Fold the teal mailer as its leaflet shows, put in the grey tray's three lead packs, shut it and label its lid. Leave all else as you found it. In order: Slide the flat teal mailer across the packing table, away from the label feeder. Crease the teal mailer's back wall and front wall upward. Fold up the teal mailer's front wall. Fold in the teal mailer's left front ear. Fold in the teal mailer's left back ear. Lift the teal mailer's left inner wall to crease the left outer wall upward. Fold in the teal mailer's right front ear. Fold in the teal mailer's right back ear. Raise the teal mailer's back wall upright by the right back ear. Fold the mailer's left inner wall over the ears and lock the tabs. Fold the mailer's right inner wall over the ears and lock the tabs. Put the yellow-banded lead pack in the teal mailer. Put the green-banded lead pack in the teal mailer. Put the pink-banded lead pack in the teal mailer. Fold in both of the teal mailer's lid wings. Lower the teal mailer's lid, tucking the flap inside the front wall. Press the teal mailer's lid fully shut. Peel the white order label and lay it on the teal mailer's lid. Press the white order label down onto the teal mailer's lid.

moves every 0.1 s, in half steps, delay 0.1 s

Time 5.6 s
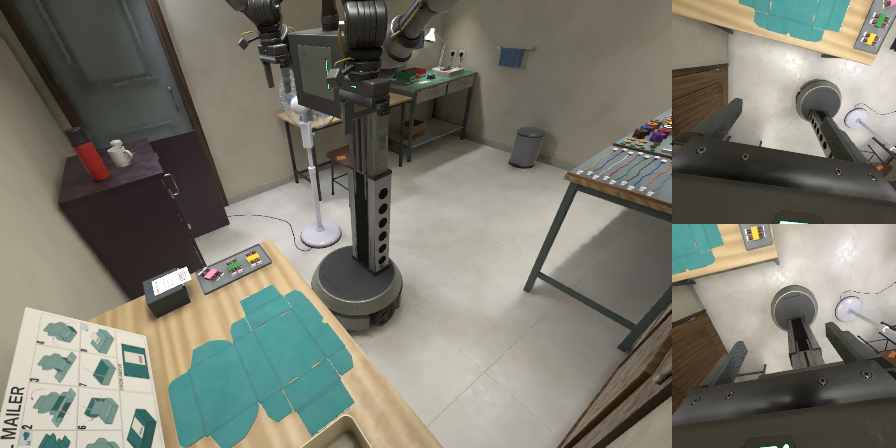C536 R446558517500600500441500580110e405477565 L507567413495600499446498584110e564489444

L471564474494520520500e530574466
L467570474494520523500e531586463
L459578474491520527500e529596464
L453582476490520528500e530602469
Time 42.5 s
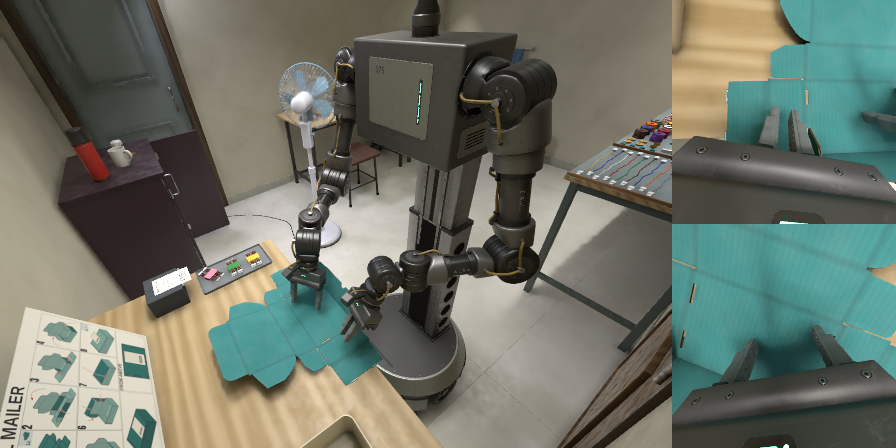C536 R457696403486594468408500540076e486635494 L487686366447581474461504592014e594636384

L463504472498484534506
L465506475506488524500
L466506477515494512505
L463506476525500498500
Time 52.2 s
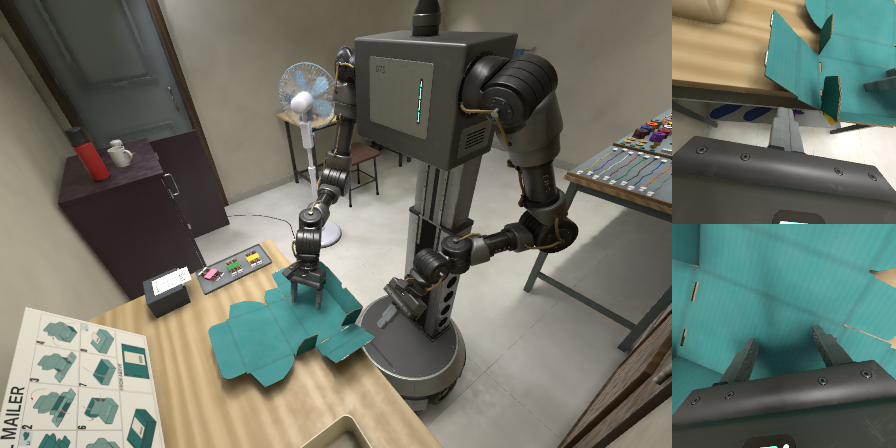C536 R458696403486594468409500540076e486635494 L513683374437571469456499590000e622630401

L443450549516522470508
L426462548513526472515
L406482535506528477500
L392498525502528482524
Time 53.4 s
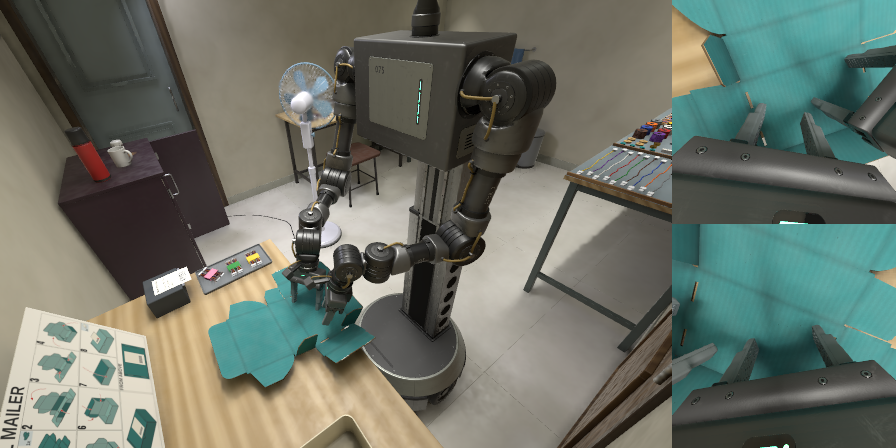C536 R458696403486594469409500540076e486635494 L474688386465594499496500600050e569638403

L499534498500500500500
R501510502500498500471 L501520497
R500492504498500504500 L499512498
R499468513495502508460 L499512498
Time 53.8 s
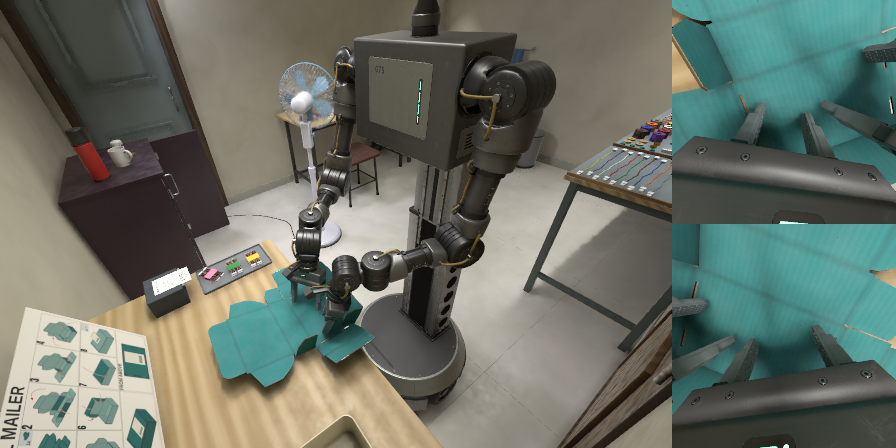C536 R458696403486594468409500540076e486635494 L473696385466594499497500600050e568638401

R492444543492514513460
R487432575488526515460
R489436597485532514467
R499442601486530511474e432474623
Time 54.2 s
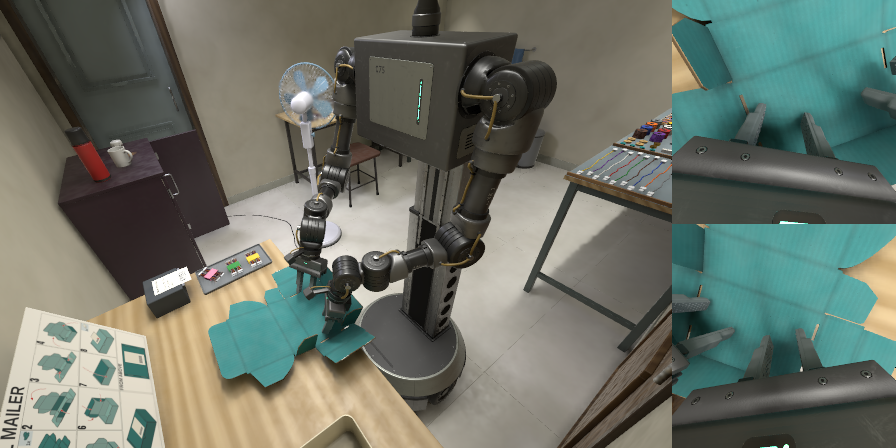C536 R457687411476591465412495548026e485636506 L473696385465594499497500600050e568638401

R520462587490520507500e422464596
R538478570495512503500
R552490562497506499500
R557498558501504497500
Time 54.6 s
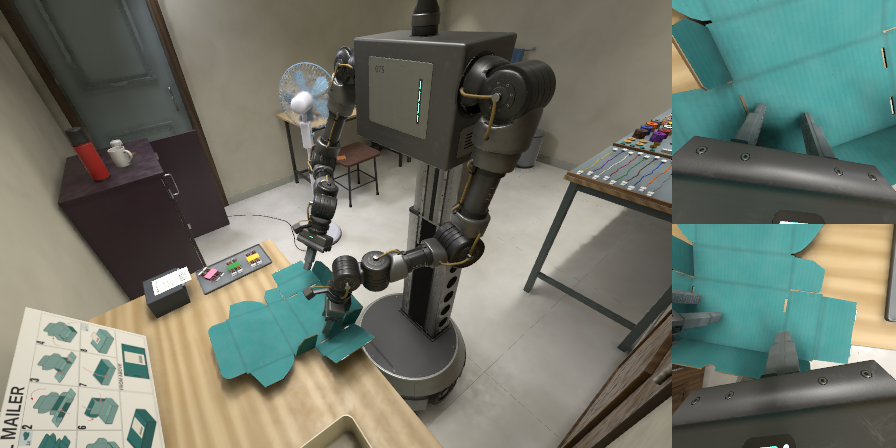C536 R460678428466586463421495561000e471630525 L473696385465594499497500600050e568638401

R564506559504502495500
R561518554506502491500
R544536538508500490500e528512529
R531552525508500487500e597544566
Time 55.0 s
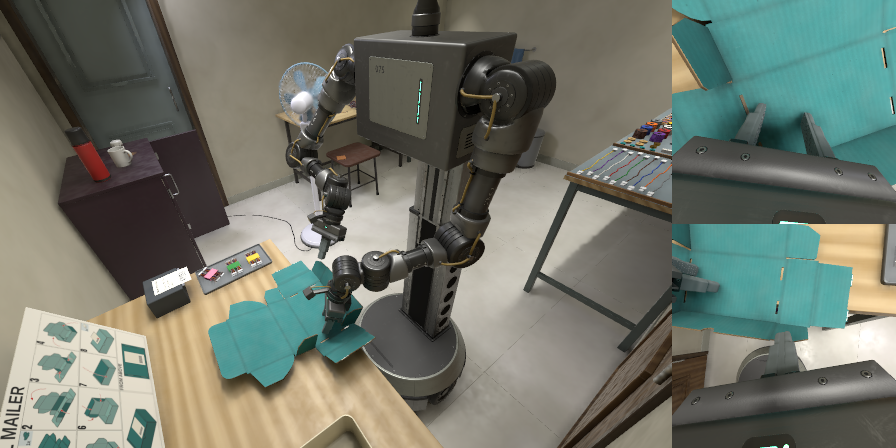C536 R471679439467588465422496562000e453620524 L473696385466594499497500600050e568638401

R513568513508500487500e624552563 L500512500
R494588499510500486500e623548532
R485590491508500487500e595538503
R487558494e551520493
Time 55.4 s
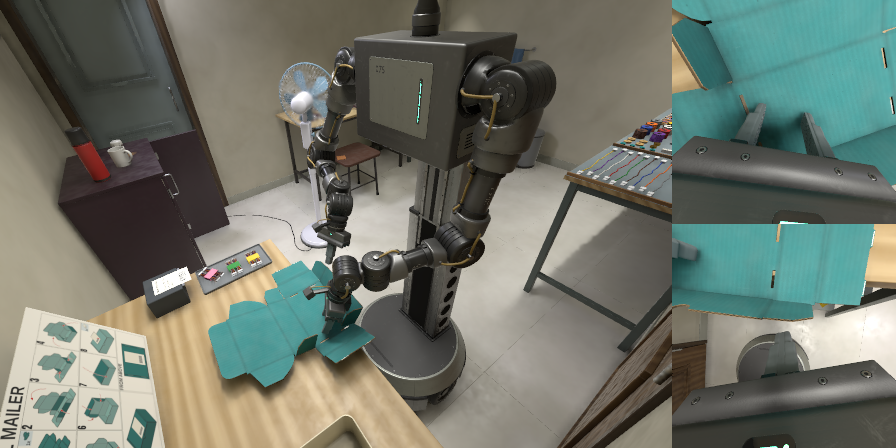C536 R475691442475592470422499562000e474629534 L473696385465594499497500600050e568638401

R493520497e515506497
Re502500499
hold
hold
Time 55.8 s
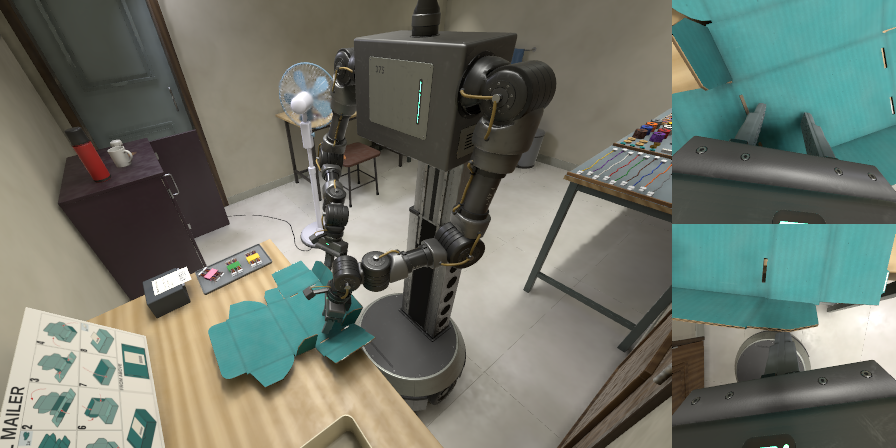C536 R474699442478593472422500562000e481632533 L473696385465594499497500600050e568638401

hold
R498500497
R498498497
hold
R498500497
hold
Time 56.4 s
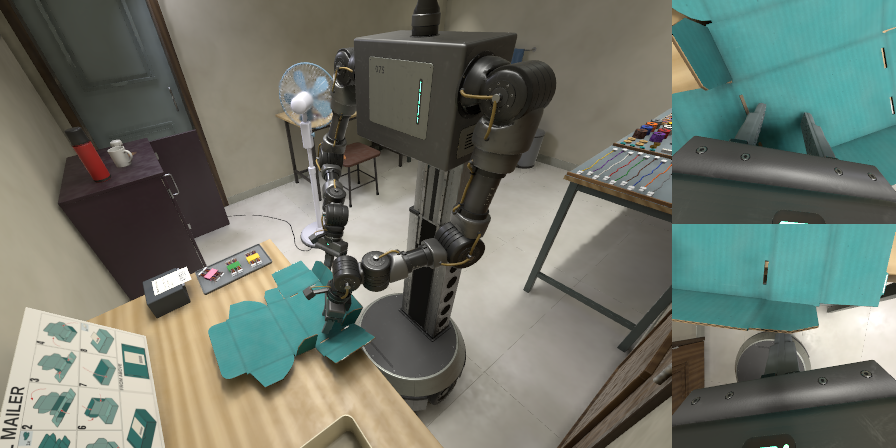C536 R474698442478593472422500562000e481632533 L473696385465594499497500600050e568638401

hold
R479488501502502499500
R461474502502504499500
R447468496
R446472487
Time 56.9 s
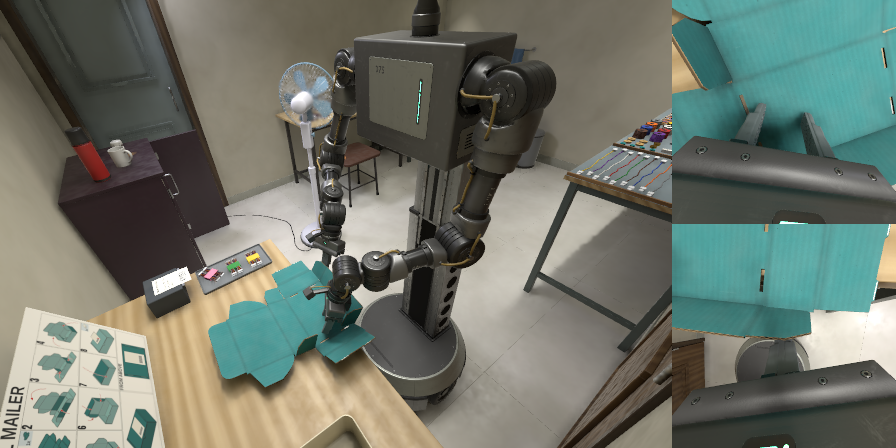C536 R470696442478593472423500563000e483632533 L473696385465594499497500600050e568638401

R450474475
R457474463
R470476450
R484480442
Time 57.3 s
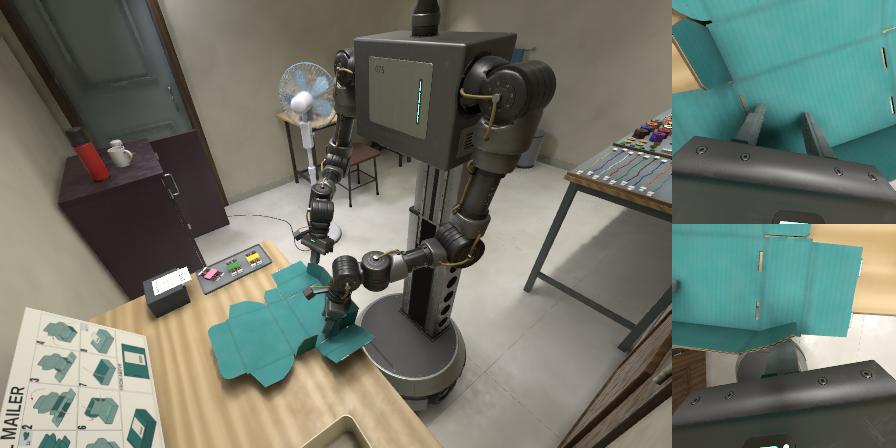C536 R461691438478594473423500564000e489635528 L473696385465594499497500600050e568638401

R501488440
R513494439
R527502447
R539508453
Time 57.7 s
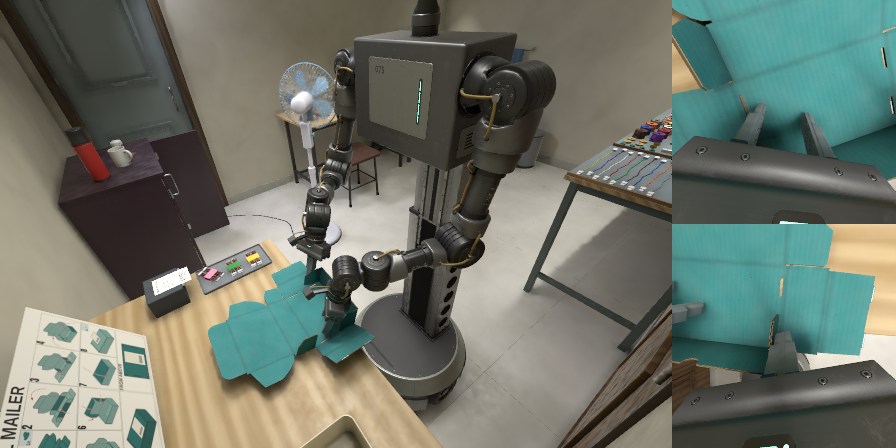C536 R460688427477594473423500564000e487636517 L473696385465594499497500600050e568638401

R548516464
R549522476
R533518488
R507506500
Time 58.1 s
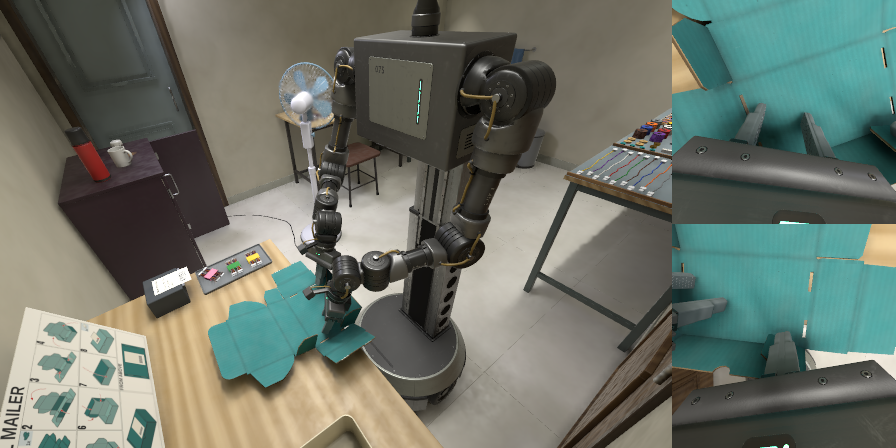C536 R469690419477593473423500564000e483635512 L473696385465594499497500600050e568638401

R462486515
R427472535
R420476564e540508543
R430488579498502501510e531502556
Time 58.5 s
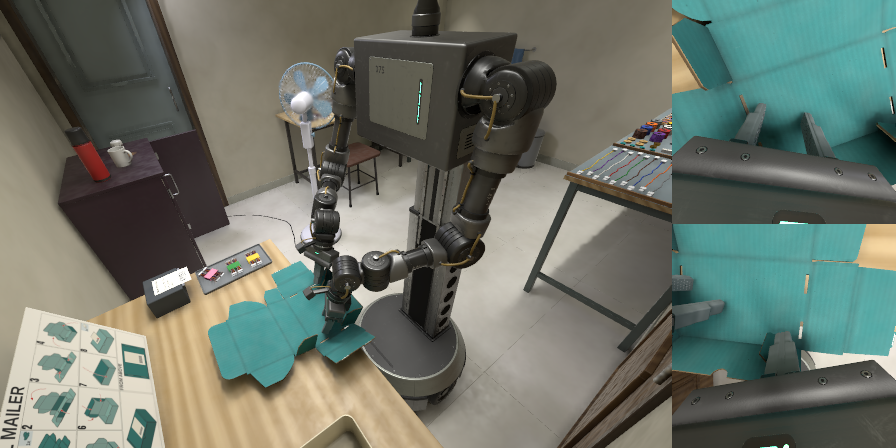C536 R464688422477593473423500564000e485636514 L473696385465594499497500600050e568638401

R432494546492508510509e463486557
R427492497484518520513e399466539
R427496469478524521500e379458519
R434502469474526519514
